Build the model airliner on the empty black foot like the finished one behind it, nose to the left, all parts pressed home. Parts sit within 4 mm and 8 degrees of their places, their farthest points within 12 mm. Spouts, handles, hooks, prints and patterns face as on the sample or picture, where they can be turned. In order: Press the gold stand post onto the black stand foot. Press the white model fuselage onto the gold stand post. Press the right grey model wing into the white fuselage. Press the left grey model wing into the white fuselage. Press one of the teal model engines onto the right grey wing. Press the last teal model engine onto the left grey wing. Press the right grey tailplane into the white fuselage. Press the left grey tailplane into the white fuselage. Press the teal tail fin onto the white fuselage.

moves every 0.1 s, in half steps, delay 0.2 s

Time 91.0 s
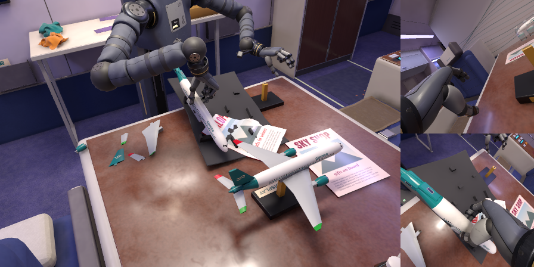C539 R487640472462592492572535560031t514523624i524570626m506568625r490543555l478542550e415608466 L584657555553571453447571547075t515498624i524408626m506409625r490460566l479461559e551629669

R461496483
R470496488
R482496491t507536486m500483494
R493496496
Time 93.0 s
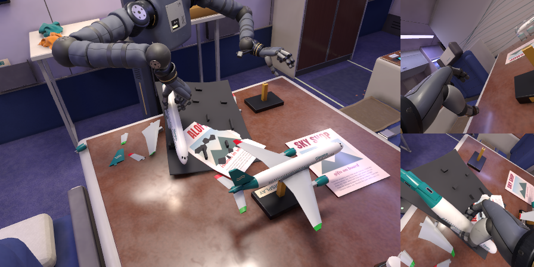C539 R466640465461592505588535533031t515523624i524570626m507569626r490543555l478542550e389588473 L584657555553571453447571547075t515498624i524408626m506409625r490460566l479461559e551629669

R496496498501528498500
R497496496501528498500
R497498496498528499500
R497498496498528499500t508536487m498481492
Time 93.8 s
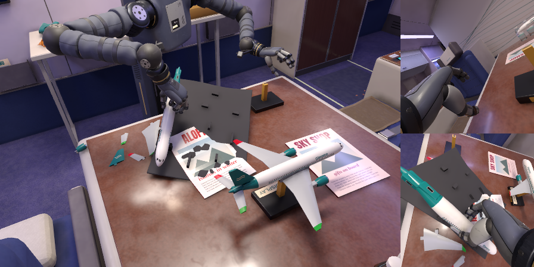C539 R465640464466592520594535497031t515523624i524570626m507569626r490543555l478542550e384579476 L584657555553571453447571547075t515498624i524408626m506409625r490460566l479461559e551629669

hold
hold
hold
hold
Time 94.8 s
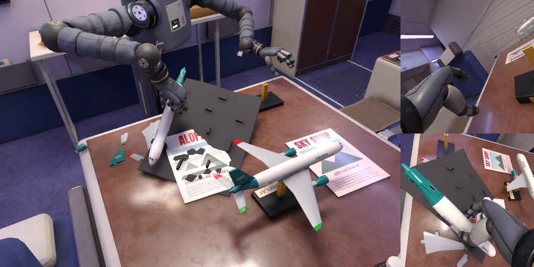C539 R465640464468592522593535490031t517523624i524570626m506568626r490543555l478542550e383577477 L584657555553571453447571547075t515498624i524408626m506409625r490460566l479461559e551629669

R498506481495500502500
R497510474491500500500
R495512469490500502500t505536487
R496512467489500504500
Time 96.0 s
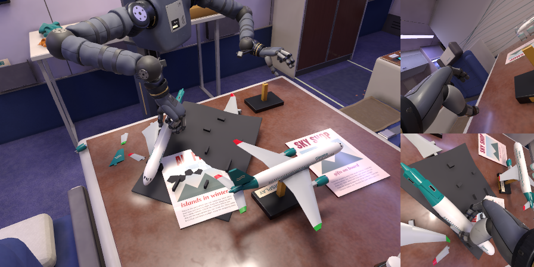C539 R463648446463593504591537484031t516523624i524570626m506568626r490543555l478542550e386582475 L584657555553571453447571547075t515498624i524408626m506409625r490460566l479461559e551629669

R498520481485498504500
R500520482485500504500
R501520480485500504500
R498520481485500504500
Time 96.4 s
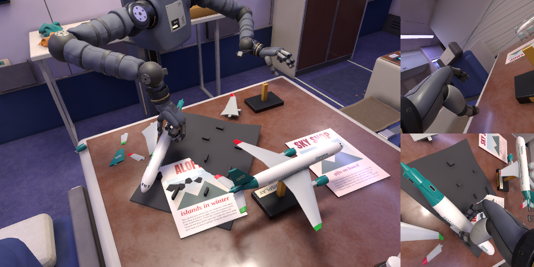C539 R462653441460592495591538482031t516523624i524570626m506568626r490543555l478542550e387584474 L584657555553571453447571547075t515498624i524408626m506409625r490460566l479461559e551629669

R497518483485500504500
R498514486487498503500
R501510489490498502500
R499508493493500501500
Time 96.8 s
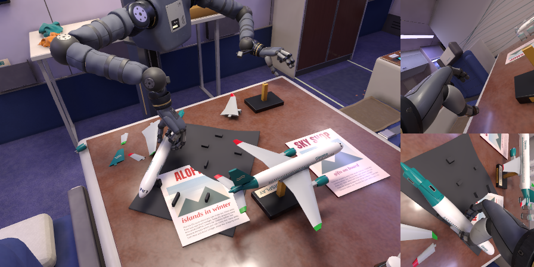C539 R462657437457589486589539478031t516523624i524570626m506568626r490543555l478542550e388586473 L584657555553571453447571547075t515498624i524408626m506409625r490460566l479461559e551629669

hold
R500500500
hold
hold
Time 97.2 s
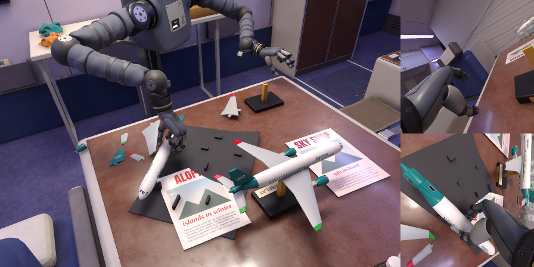C539 R462659435457588482589539477031t516523624i524569626m506568626r490543555l478542550e388587473 L584657555553571453447571547075t515498624i524408626m506409625r490460566l479461559e551629669

R501498498 L502494496503500504500t500495500i500503500m500504500
R501498494500502500500 L504486488505500507500t500488500i500510500m500512500
R501500489 L504474478512500512500t500488500i500510500m500512500
R500502487498504499500 L505466471516498517500t500489500i500510500m500512500
R501500485498504499500 L506458465521498521500t500490500i500511500m500512500
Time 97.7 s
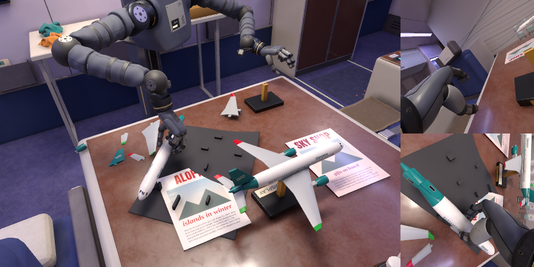C539 R462659434456588483589539477031t516523624i524569626m506568626r490543555l478542550e389588473 L584655553550574455444568549060t515491624i524415626m506416625r490460566l479461559e552628668

R501500485500504500500 L506456461522500524500t500491500i500512500m500505500
R502500487 L507454459522500524500t500496500i500507500m500505500
R502500492498502499500 L506454461522500524500t500497500i500504500e530444439
L507458463522500524500t500501500m500501500
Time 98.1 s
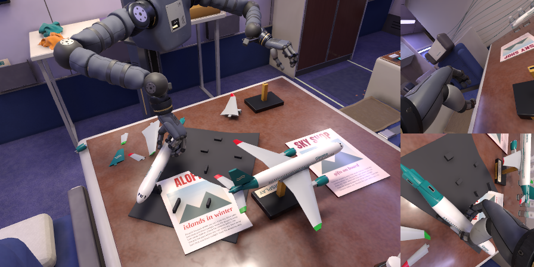C539 R462660431456588484588539475031t516523624i524569626m506568626r490543555l478542550e390590472 L585647546538587467435550557036t515479624i524429626m506428626r490460566l479461559e559621658

L507462468518498522500t500494499i499504499m500503499
L503472477514498516500t500498500i500500499m500501500
L501482485508500511500
L501492494i500498500
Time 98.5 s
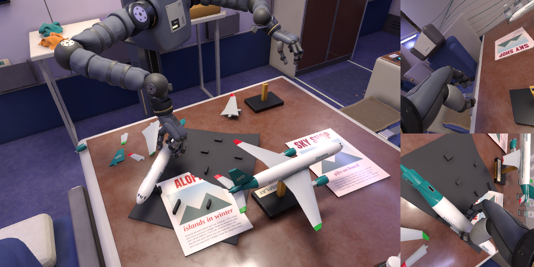C539 R462660431456588483588539474031t516523624i524569626m506568626r490543555l478542550e390591472 L586638539523595480428530562029t515476624i523432625m506431625r490460566l479461559e564610645

hold
L500500500500500500500
L500500500
hold
hold
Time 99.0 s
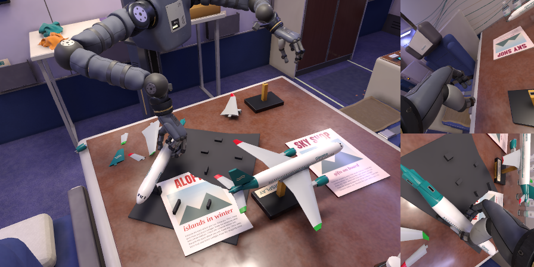C539 R462660431456588483588539474031t516523624i524569626m506568626r490543555l478542550e390590472 L586637537520597483427526563031t515476624i523430625m506431625r490460566l479461559e565608642

hold
L501500503
Rt505536487i497477492m499481491
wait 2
R502500501
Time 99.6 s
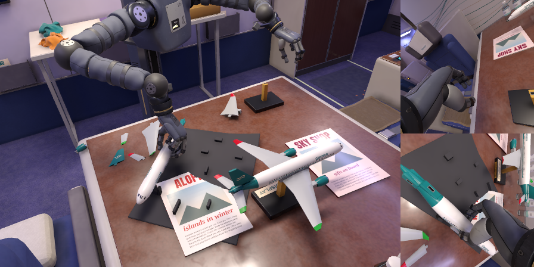C539 R462660431456588483588539474031t516523624i524569626m506568626r490543555l478542550e390590472 L586637538520597483427526563031t515476624i523430625m506431625r490460566l479461559e565608642

R504500500 B500500499
R504498500 L499498497 B500500498
L497498496 B500500497
R504498500 L498498495 B500500495
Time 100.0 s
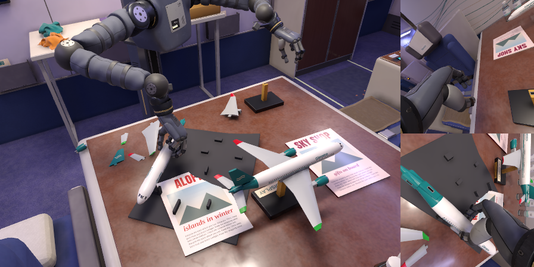C539 R463660431456588483588539474031t515522624i524569626m507568626r490543555l478542550e390591472 L586637538520597483427526563031t515476624i523430625m506431625r490460566l479461559e565608642

R508498502500498500500 L496500494500502500500 B500500494
R508498502 L496500494 B500500492
R513500502 L496500496 B500500492
R514500503498498499500 L497500496 B500500491
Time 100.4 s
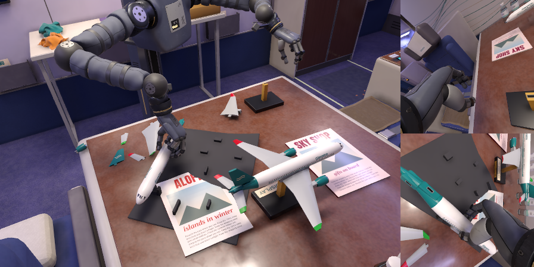C539 R462660431456588484588539474031t515523624i524569626m507568626r490543555l478542550e389592472 L585637535519597482428526564031t515476624i523430625m506431625r490460566l479461559e566608639

R519498503 L497500496500502500500 B500500490
R521498504501496498500 L497500496 B500500488
R523498503 L498498495 B500500487
R525500503500496500500 L498498495 B500500487
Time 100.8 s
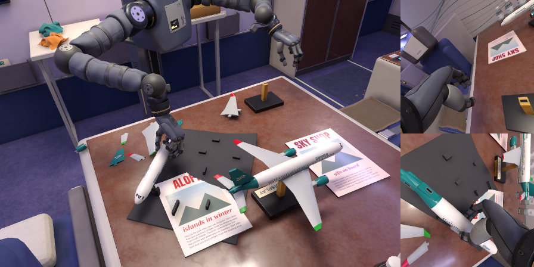C539 R460660430456588484588539473031t515523624i524569626m507568625r490543555l478542550e388595473 L582637530519597482430526567031t515476624i523430625m506431625r490460566l479461559e566608635

R530500503500496500500 L497500496 B500500486
R533498505500496500500 L496500498 B500500485
R533498505498496499500 L497500496500502500500 B500500483
R535498506498494499500e527518491 L496498496 B500500483
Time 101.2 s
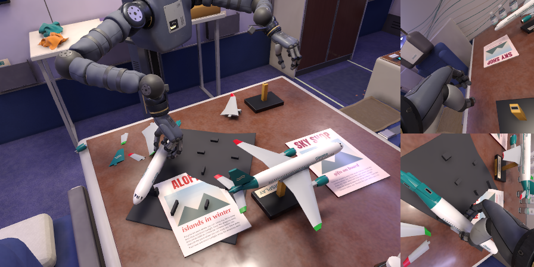C539 R459660430456588485588539473031t515522624i524569626m507568625r490543555l478542550e387600474 L579637523518597481433526570031t515476624i523430625m506431625r490460566l479461559e567608629

R538498505500494500500e529518490 L496498496 B500500482
R542498505500494500500 B500500482
R542498505498494499500 L499500497 B500500480
R544500506498494499500 B500500480
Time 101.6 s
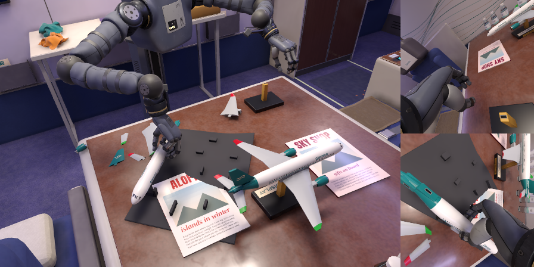C539 R458660430456588485588539472031t514522624i524569626m507568625r490543555l478542550e386605475 L574637515517597480437526574031t515476624i523430625m506431625r490460566l479461559e568608622

R544498506500492500500 L496500498500502500500 B500500479
R548498506500492500500t508536487i497478493 L496500498 B500500479
R551498505500492500500 B500500477
R551498505500492500500 L498500499 B500500477
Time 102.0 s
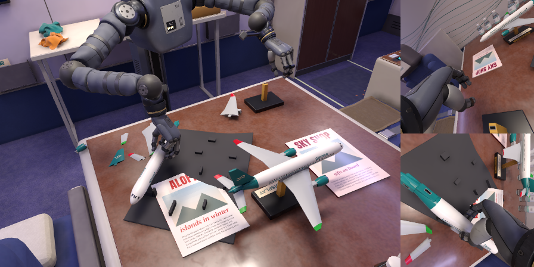C539 R457660430456588485588539472031t514522624i524569626m507568625r490543555l478542550e386610476 L568637507515597479442526577031t515476624i523430625m506431625r490460566l479461559e569608614

R550498507498492499500 L497500496 B500500477
R555498507498492499500 B500500477
R556498508500492500500 L498498499 B500500476
R556498508500492500500 L498498499 B500500475
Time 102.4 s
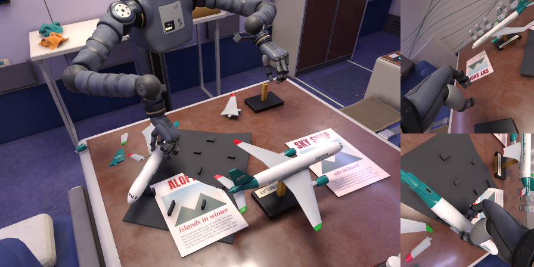C539 R456660430456588485587539471031t515522624i523569626m507568625r490543555l478542550e386614477 L561637498514597478448526581031t515476624i523430625m506431625r490460566l479461559e569608604

R556498508498492499500 L496498498500502500500 B500500475
R557498506498492499500 B500500475
R559498507498490499500 B500500475
R561498508500490500500 B500500475
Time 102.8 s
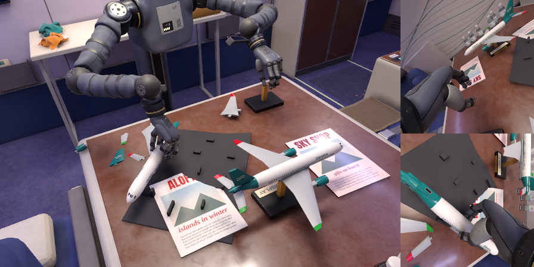C539 R456660430455588485587539471031t515522624i523569626m507568625r490543555l478542550e387617479 L552637489512597477454526585031t515476624i523430625m506431625r490460566l479461559e569608594

R561498508500490500500 B500500475
R559498507500492500500 B500500474
R559498507499492497500 L497500501 B500500474
R561498508499490497500 B500500474
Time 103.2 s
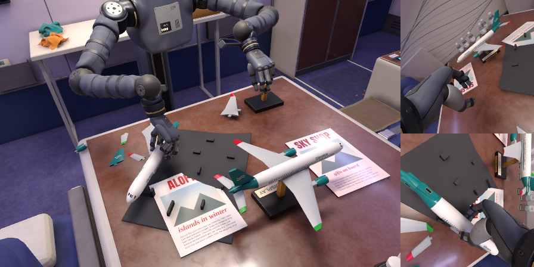C539 R456660430455588485587540471031t516522624i523569626m507568625r490543555l478542550e389619481 L543637481510597476461526589031t515476624i523430625m506431625r490460566l479461559e568608585

R562498506498490499500 L499500502 B500500475
R564498507500490500500 B500500475
R563498509500490500500 B500500475
R561498508498492499500 L502500501 B500500475
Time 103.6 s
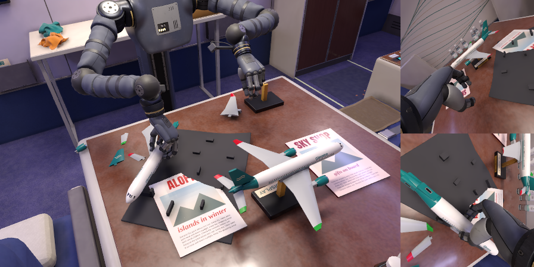C539 R456660430456588485587539471031t516522624i523569626m507568625r490543555l478542550e390620483 L533637473508597476468526591031t515476624i523430625m506431625r490460566l479461559e566608575

R559498507498492499500 B500500476
R559496507498490499500 L502498501 B500500477
R559498507498490499500 L503498504 B500500477
R559498507498492499500 B500500477
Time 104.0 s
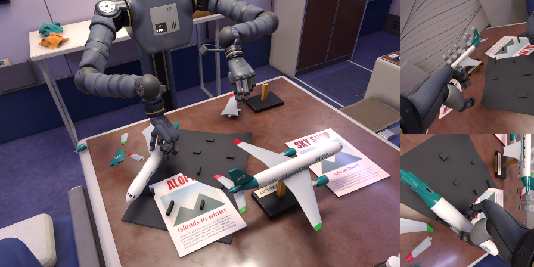C539 R456660430455588485587539471031t516522624i523569626m507568625r490543555l478542550e392620486 L524637467507597475475526593031t515476624i523430625m506431625r490460566l479461559e564608566

R556496508501492498500 B500500477
R555498507501492498500 L502500501 B500500478
R553498506498492499500 L502500501500498500500 B500500479
R555498507498492499500 L504500502 B500500480
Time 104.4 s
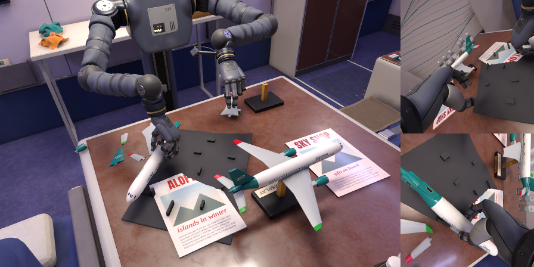C539 R457660430455588485587539471031t516522624i523569626m507568625r490543555l478542550e394619488 L515637462505597475482526595031t515476624i523430625m506431625r490460566l479461559e561608558

R553498506498492499500 L504498502 B500500480
R550498507500492500500 L504498502 B500500481
R548498506500492500500t505536487 L504498502 B500500482
R547498505499492497500 L504500502 B500500483
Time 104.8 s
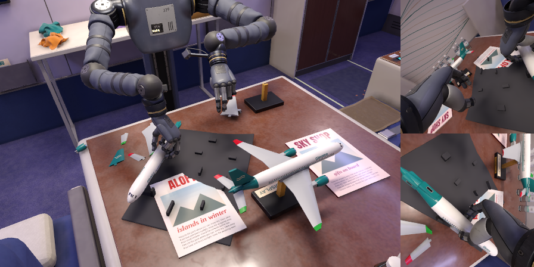C539 R458660430455588485587539471031t516522624i523569626m507568625r490543555l478542550e397618490 L506637458504597475487526596031t515476624i523430625m506431625r490460566l479461559e558608551

R544498506498492499500 L504500502 B500500483
R542498505498494499500 L503500504500498500500 B500500484
R540498504498494499500 L504500504 B500500485
R538498503500494500500 L505500503 B500500487
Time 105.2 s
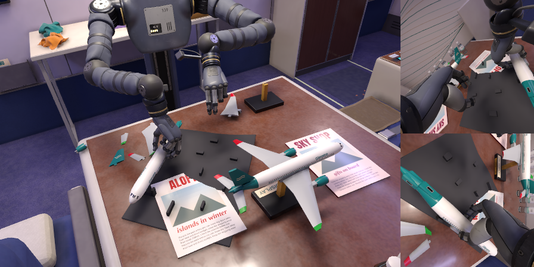C539 R458660430456588485588539472031t516522624i523569626m507568625r490543555l478542550e399617493 L499637455502597474492526596031t515476624i523430625m506431625r490460566l479461559e556608545

R538496505501494498500 L506498501 B500500488
R535498506499494497500 L505498503 B500500488
R531498504498494499500 L505498503498498499500 B500500489
R528498503 B500500490
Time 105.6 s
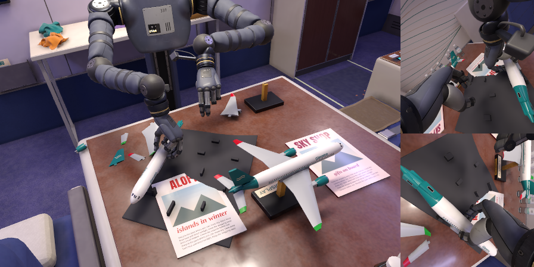C539 R460660430456588485588539473031t516522624i523569626m507568625r490543555l478542550e402615495 L494637453501597474495526597031t515476624i523430625m506431625r490460566l479461559e554608541

R527498504500496500500 L504500502e505494503 B500500492
R525498503 L505500503 B500500493
R523498503498496499500 L507500504 B500500494
R519498503 L505500503502498501500 B500500495
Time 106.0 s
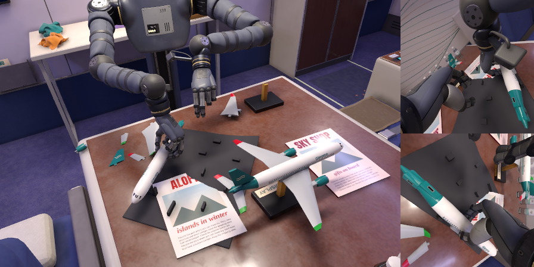C539 R460660430456588484588539473031t516522624i523569626m507568625r490543555l478542550e404614496 L491637452501596474497526596031t515476624i523430625m506431625r490460566l479461559e553608538

R514498503499498497500 L505500503 B500500496
R513498502501498498500 L505498503 B500500497
R511498501500498500500t504536487i498479493 L505500503
R510498503 L505500503
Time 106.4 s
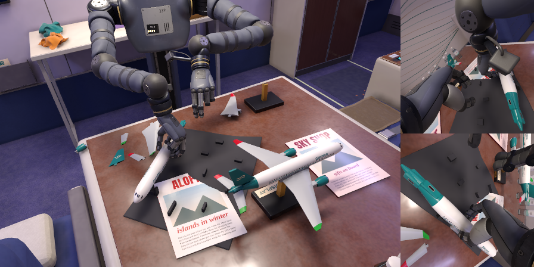C539 R462660431456588484588539473031t516522624i523569626m506568625r490543555l478542550e405613497 L490637451501597474497526597031t515476624i523430625m506431625r490460566l479461559e553607537

R508498502498498499500 L505500503500498500500
R506498501 L505498503
hold
L500500500
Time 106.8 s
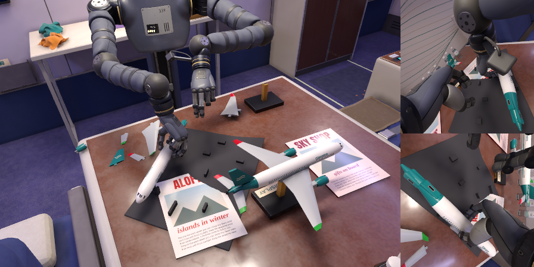C539 R463660431456588483588539474031t516522624i524569626m507568625r490543555l478542550e407613497 L490637452501597474497526597031t515476624i523430625m506431625r490460566l479461559e553607537

hold
hold
hold
L510508494501498503500t500495500i500504500m500505500
L522518487503498508500
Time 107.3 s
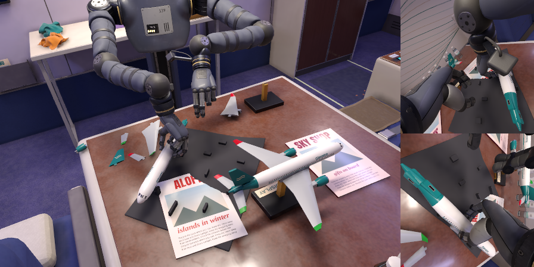C539 R464660431456588483588539475031t516522625i524569626m507568625r490543555l478542550e407613498 L491637452501597474497526597031t515476624i523430625m506431625r490460566l479461559e553607538

Rt503536487 L539532475506496514500i500504500
L551544465510494521500t500497499i500501500m500502499
L552554459511492523500t501490497i500504499m500505498r500500498l500500499
L542558456510492525500t500498499i500501500m500501499r500500501l500500501
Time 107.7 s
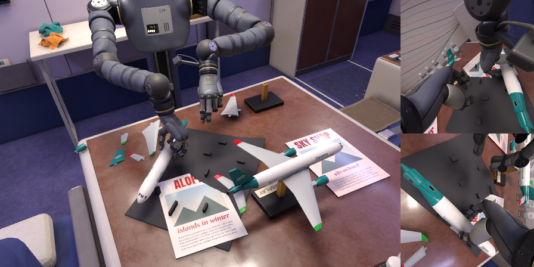C539 R464660431456588483588539475031t516522624i524569626m507568625r490543555l478542550e407613498 L496642448494597478493522597021t515471624i523435625m506436625r490460566l479461559e554609539

L507558459512492526500t500494498i500503499m500503499r500500499l500500499
L474556463510492525500t500491498i499505499m500504499r500500497l500500497
L444554468509492522500r500500497l501500497e449524468
L429554472509492522500t499508502i500497501m500496501r500500502l500500502
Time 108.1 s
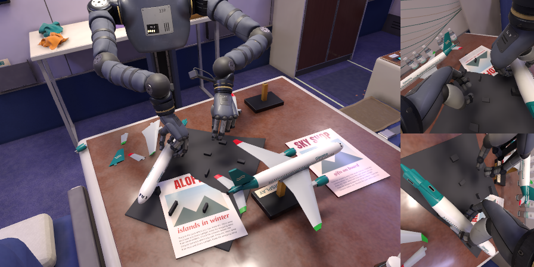C539 R464660431456588483588539475031t516522624i524569626m507568625r490543555l478542550e407613497 L501654439477596485484511598012t516465622i523437624m506439624r490460565l479461559e553614540

L434548476508492520500t499512503m500494502r500500502l500500502
L450542484506494514500r500500502
L470536492503496508500r500500501l500500501
L484530496
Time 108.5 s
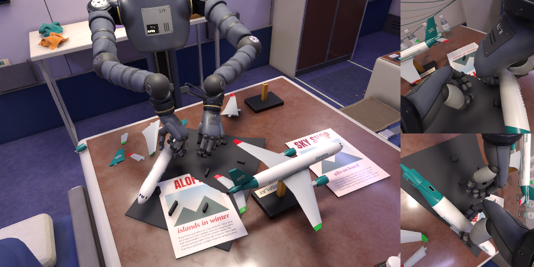C539 R464660431456588483588539475031t516522624i524569626m507568625r490543555l478542550e407613497 L487665433463592490478502597017t515468624i523436625m506437625r490460565l478461559e541620533

L492526498
L496530500m500497502
L496530503m500496503
L496530503m500494503
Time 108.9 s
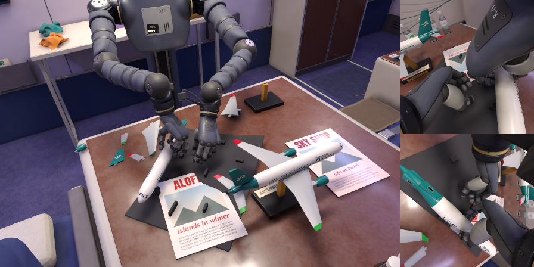C539 R464660431456588483588539474031t515522624i524569626m507568625r490543555l478542550e407613497 L485669432461591489476501597019t514471624i523436625m506439623r490460566l478461560e537623532

Lt501500501m500493504
Lt501497500i500501500m500496503
Lt501492498i500503499m500499501r500499498l501500498
Lt501488497i500505499m500501501r500500497
Lt501491498i500503499r500500497l501499497
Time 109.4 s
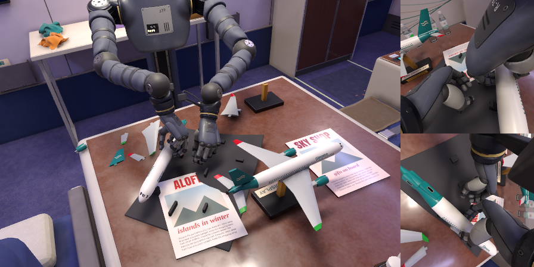C539 R464660431456588483588539474031t515522624i524569626m507568625r490543555l478542550e407613498 L485670432461591489476502597018t515471624i523436625m506439623r490460566l478461560e536623532

Lt500496499i500501500m500499502r500500497
Lr500500497l501500498
Lt499503501i500498501m500497503r500500497l500500498
R498496499 Lt499504502r500499498
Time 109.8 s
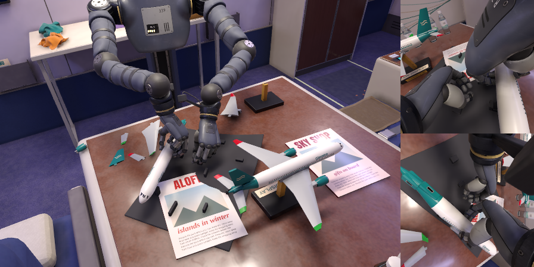C539 R464660431456588483588539475031t515522624i524569626m507568625r490543555l478542550e407613498 L485671431461591489476502597006t516462622i523440624m506442622r490460563l479460557e536623532

R496494500 L497520505m500496503
R493490501 Lt499504501r500499501l500500501
R492488503 Lm500497503r500500502l500500502
R490486502m498480490 Lr500500503
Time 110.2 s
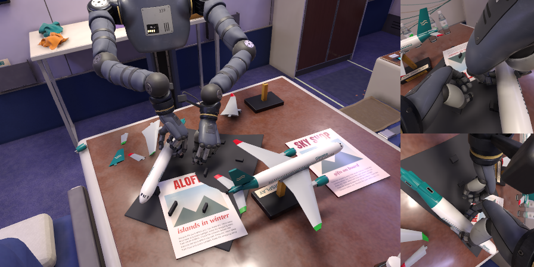C539 R463659431456588483588539475031t514522624i524569626m507568626r490543555l478542550e407613497 L485671431461591489476502597008t516463623i523438625m506442622r490459560l479460555e536623532

R490486502 Ll500500502
R490484502 Lr500500502
R488484501 Lt499503501m500496503
R491486500t508535487m501480490
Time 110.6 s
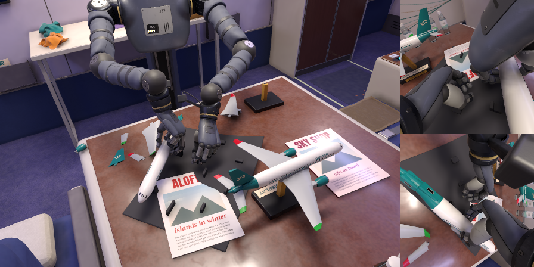C539 R461657432456588483589539475031t513523624i524569626m505568626r490543555l478542550e404613497 L484671432461591489476502597009t516464623i523439625m506442622r490459563l478460557e536623532

R492490498 Ll501501501
Lt498503501r500500501
R496496498
hold
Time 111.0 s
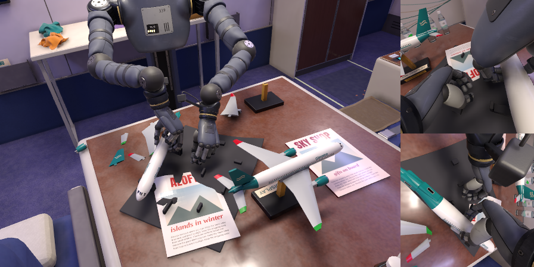C539 R460655433457589483589539475031t514523624i524569626m507569626r490543555l478542550e402613497 L484671432460591489477502597009t517465623i523439624m506443622r490459564l478460558e536624532

hold
hold
hold
hold
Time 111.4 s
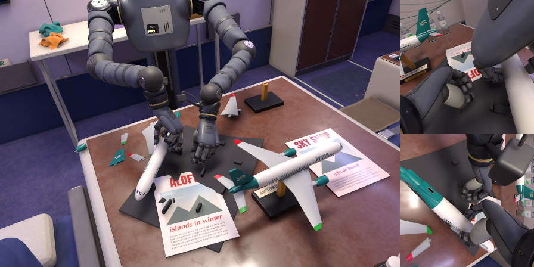C539 R460655433457589483589539475031t514523624i524569626m507569626r490543555l478542550e402613497 L484671432460591489477502597009t517465624i523439624m506443622r490459565l479461559e536624532

hold
hold
hold
hold
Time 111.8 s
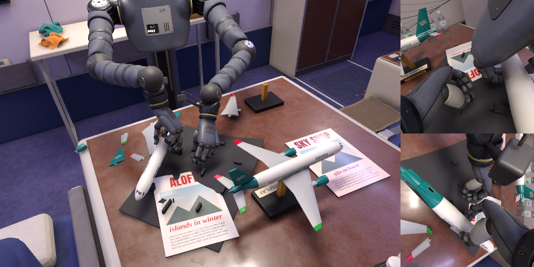C539 R460655433457589483589539475031t515523624i524569626m507569626r490543555l478542550e402613497 L484671432460591489477502597009t517465624i523439624m506443622r490459565l479461559e536624532

hold
hold
hold
hold
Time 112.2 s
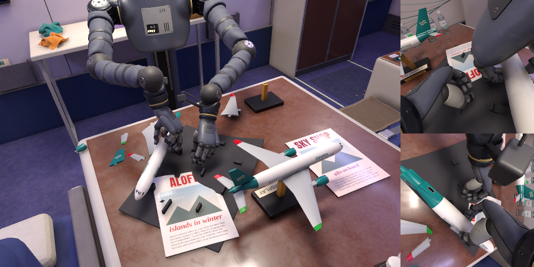C539 R460655433457589483589539475031t515523624i524569626m507569626r490543555l478542550e402613496 L484671432460591489477502597009t517465624i523439624m506443622r490459565l479461559e536624532

hold
hold
hold
Rt507535487m498479489
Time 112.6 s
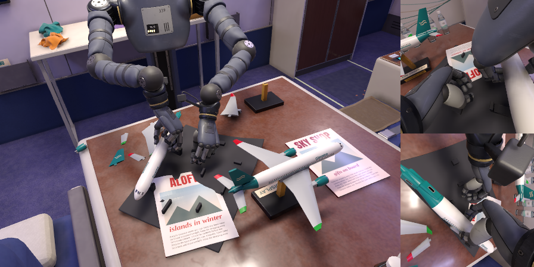C539 R460655433457589483589539475031t515523624i524569626m507569626r490543555l478542550e402613496 L484671432460591489477502597009t517465624i523439624m506443622r490459565l479461559e536624532

hold
hold
hold
hold
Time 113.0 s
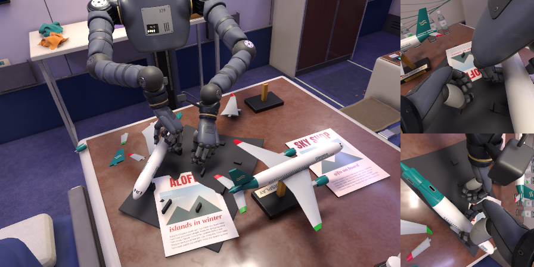C539 R460655433457589483589538475031t516523624i524569626m506568625r490543555l478542550e402613497 L484671432460591489477502597009t517465624i523439624m506443622r490459565l479461559e536624532

hold
Rt505535487m500481490
hold
hold
